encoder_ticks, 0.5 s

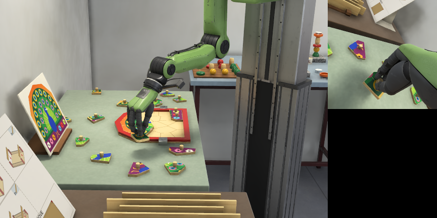R joints -10 0 99 -48 -5, 439 -158 856, 8 -6 -100, 99 7 7, 4, tips 14 35 125, 24 53 126, 6 55 125, -10 40 61. Torso joints 875. Base. Camera 1354 793 1404, -69 -64 -34, -68 73 1
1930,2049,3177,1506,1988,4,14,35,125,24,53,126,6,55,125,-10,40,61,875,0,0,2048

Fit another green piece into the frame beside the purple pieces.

1724,2123,3305,1611,2098,0,16,43,122,23,49,124,6,52,123,-10,42,58,875,0,0,2048
